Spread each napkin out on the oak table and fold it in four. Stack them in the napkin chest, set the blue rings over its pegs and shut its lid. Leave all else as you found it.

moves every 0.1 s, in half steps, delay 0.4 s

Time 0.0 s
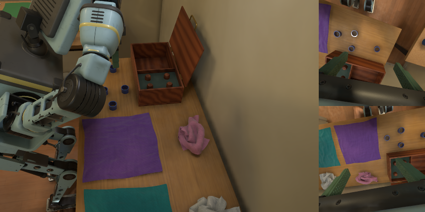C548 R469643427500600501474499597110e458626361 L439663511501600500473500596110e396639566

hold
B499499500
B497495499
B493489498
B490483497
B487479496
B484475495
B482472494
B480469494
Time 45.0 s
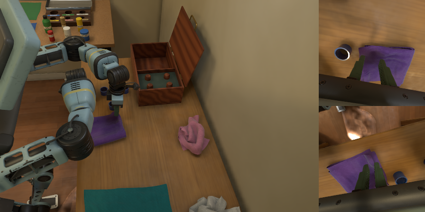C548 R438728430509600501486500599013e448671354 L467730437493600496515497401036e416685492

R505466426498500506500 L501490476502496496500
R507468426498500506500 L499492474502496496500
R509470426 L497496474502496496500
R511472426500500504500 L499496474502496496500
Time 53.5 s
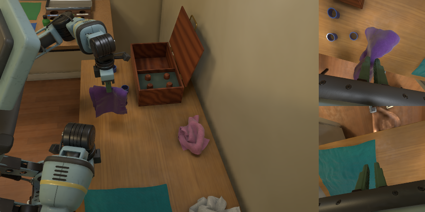C548 R456703344499600500482500598013e442667272 L462686435503600501524500403010e412653490

L509476518500500496500
L506488510
hold
hold
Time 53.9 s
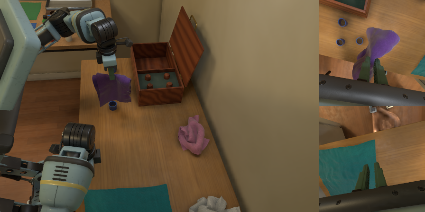C548 R456703344500600500482500598013e442667272 L465677442506600502523500403010e410650490

hold
hold
hold
hold
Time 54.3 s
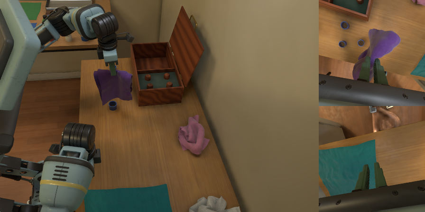C548 R456703344500600500482500598013e442667272 L466676443507600502523500403010e410650490

hold
hold
hold
hold
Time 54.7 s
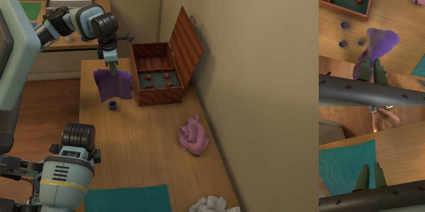C548 R456703344500600500482500598013e442667272 L466676443507600502523500403010e410650490

hold
hold
hold
hold
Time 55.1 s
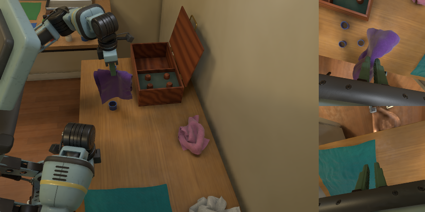C548 R456703344500600500482500598013e442667272 L466676443507600502523500403010e410650490

hold
hold
hold
hold
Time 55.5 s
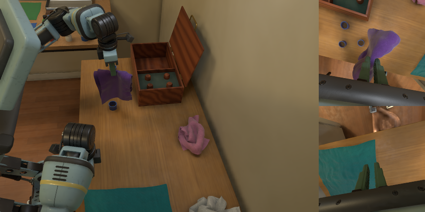C548 R456703344500600500482500598013e442667272 L466676443507600502523500403010e410650490

hold
hold
hold
hold
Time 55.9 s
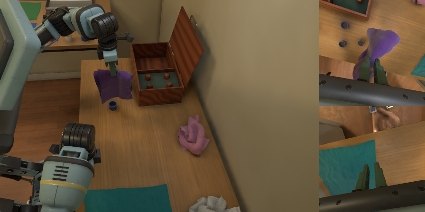C548 R456703344500600500482500598013e442667272 L466676443507600502523500403010e410650490

hold
B502503500
B505508500
B509514500
B513520500
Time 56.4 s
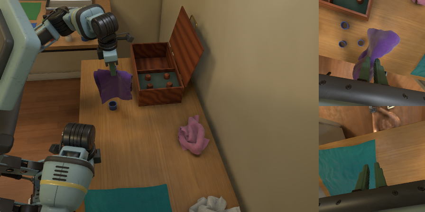C548 R456703344500600500482500598013e442667272 L466676443507600502523500403010e410650490

B516524500
B518528500
B520531499
B521533499
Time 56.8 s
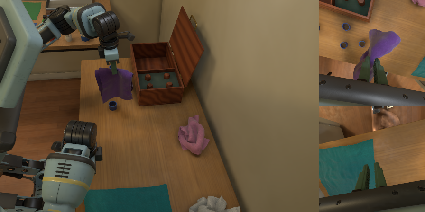C548 R459703350500600500482500598013e444667278 L468676449507600502523500403010e412650497

B522535500
B523535500
B522535500
B521533500
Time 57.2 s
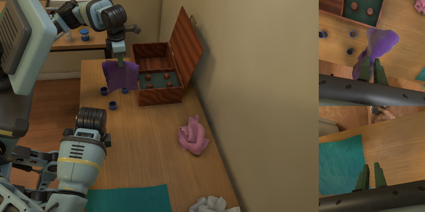C548 R465703365500600500482500598013e450667293 L474676464507600502523500403010e418650511

B520531500
B518527500
B515524500
B512519499
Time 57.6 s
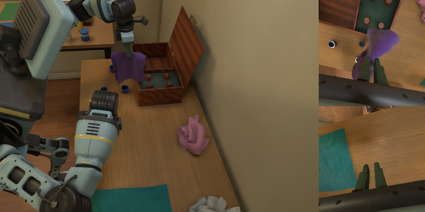C548 R471703383499600500482500598013e457667310 L481676481507600502523500403010e425650529

B509514499
B506509500
hold
hold
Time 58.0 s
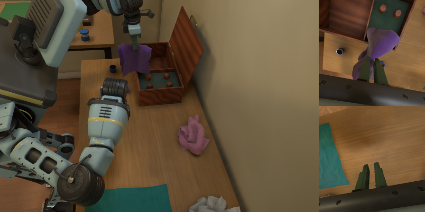C548 R476703394499600500482500598013e461667322 L486676492507600502523500403010e430650541

hold
hold
hold
hold
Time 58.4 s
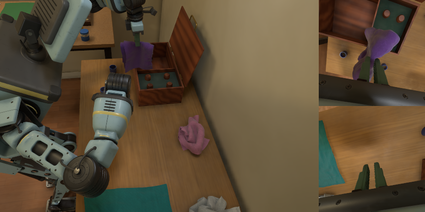C548 R477703397499600500482500598013e463667324 L487676496507600502523500403010e431650543

hold
hold
hold
hold
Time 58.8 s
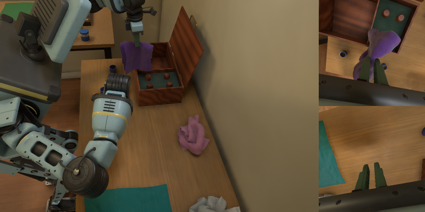C548 R477703397500600500482500598013e462667324 L487676495507600502523500403010e431650543

hold
hold
hold
hold
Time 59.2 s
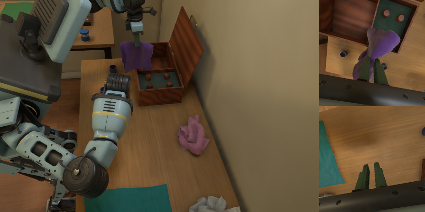C548 R477703397500600500482500598013e462667324 L487676495507600502523500403010e431650543

hold
hold
hold
hold
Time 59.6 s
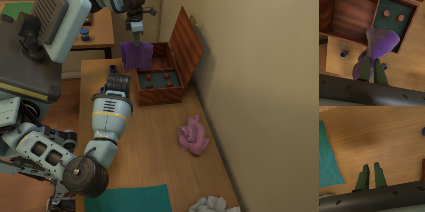C548 R477703397500600500482500598013e462667324 L487676495507600502523500403010e431650543

hold
hold
hold
hold
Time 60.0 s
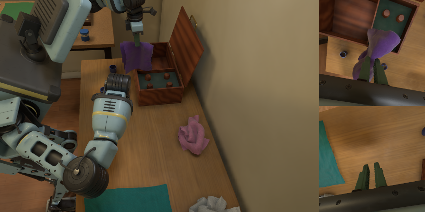C548 R477703397500600500482500598013e462667324 L487676495507600502523500403010e431650543

hold
hold
hold
hold
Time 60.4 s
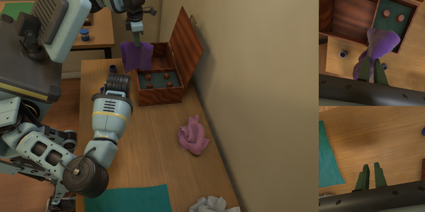C548 R477703397500600500482500598013e462667324 L487676495507600502523500403010e431650543

hold
L507496514
L517492529500502500500
L524492543
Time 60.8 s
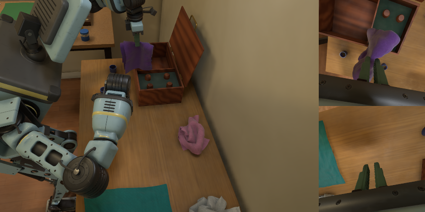C548 R477703397500600500482500598013e462667324 L487676495507600502523500403010e431650543

L528492551500502502500
L527494555500504502500
L529496557
L527496559500502500500
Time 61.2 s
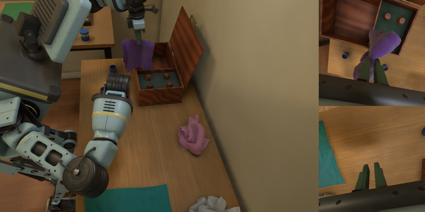C548 R477703397500600500482500598013e462667324 L491674503507600501522500402010e431650544

L527498561500504500500e498494500
L525500559
L523498559502502500500
L523504561
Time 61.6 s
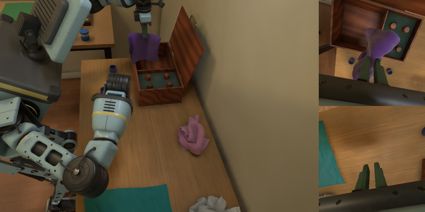C548 R477703397500600500482500598013e462667324 L497673514506600501520500402010e431651544

L521512559
L518516555500500500500
L516518549
L512516541
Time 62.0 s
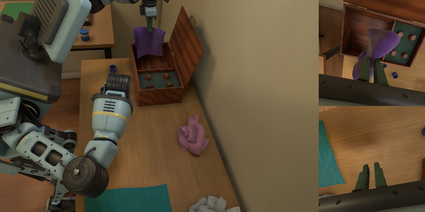C548 R477703397500600500482500598013e462667324 L502673527505600501518500402010e431651543

L509512528
L505506516
L502502504
hold
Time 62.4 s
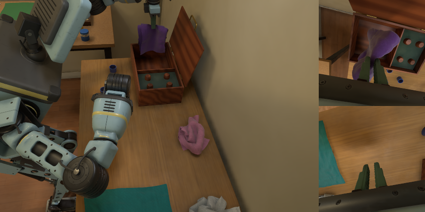C548 R477703397500600500482500598013e462667324 L505677538505600501518500402010e432653543

hold
hold
hold
hold
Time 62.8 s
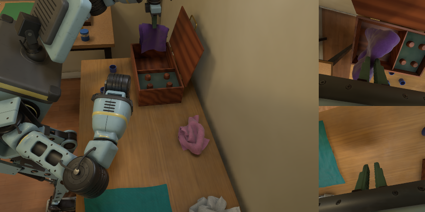C548 R477703397500600500482500598013e462667324 L506678540505600501518500402010e433653543

hold
hold
hold
hold
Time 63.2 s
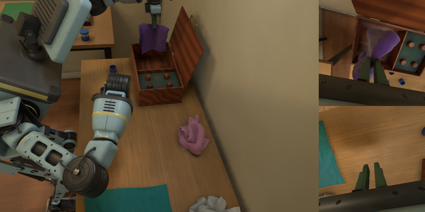C548 R477703397500600500482500598013e462667324 L506678540505600501518500402010e433653543

hold
hold
hold
hold
